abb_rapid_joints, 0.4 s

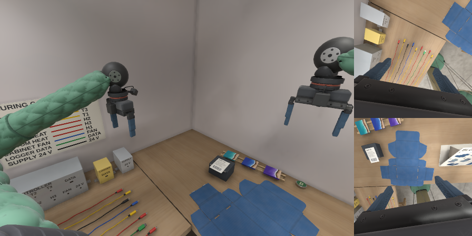R joints 110 26 -90 96 -71 97 -108, 741 17 483, 0 0 -100, 0 -100 0, 110. L joints -56 79 85 130 104 -116 32, 420 577 421, 0 0 -100, 0 -100 0, 110. Torso joints 760. Base. Head 40 22. Camera 133 61 696, 71 59 -38, 64 -77 0
T_ROB_R: MoveAbsJ [110.4,25.7,-89.8,96.2,-70.9,96.6,-108.2], vmax, fine, tool0;
T_ROB_R: g_MoveTo 110.0;
T_ROB_L: MoveAbsJ [-56.0,78.6,85.1,129.9,103.8,-115.7,31.8], vmax, fine, tool0;
T_ROB_L: g_MoveTo 110.0;
Set_torso [759.8];
Set_base [0.0,0.0,0.0];
Set_head [39.6,22.2];

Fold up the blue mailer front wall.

T_ROB_R: MoveAbsJ [110.4,25.8,-89.8,96.4,-70.9,96.6,-108.3], vmax, fine, tool0;
T_ROB_L: MoveAbsJ [-55.9,78.7,85.1,129.9,103.9,-115.7,32.0], vmax, fine, tool0;
Set_base [0.0,0.4,0.1];
Set_head [29.0,29.5];
